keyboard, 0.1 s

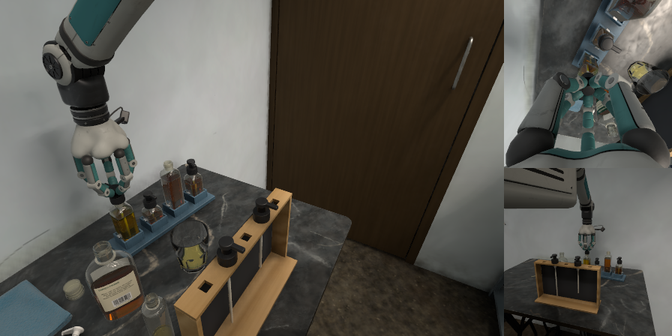R -294 347 488, 0 100 0, 48 0 -88, 16, tips 0 -15 146, 15 -5 146, 9 13 146, -9 13 146, -15 -4 146. Base. Camera 518, 0 53 85, 100 0 0

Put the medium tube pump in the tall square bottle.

> x15
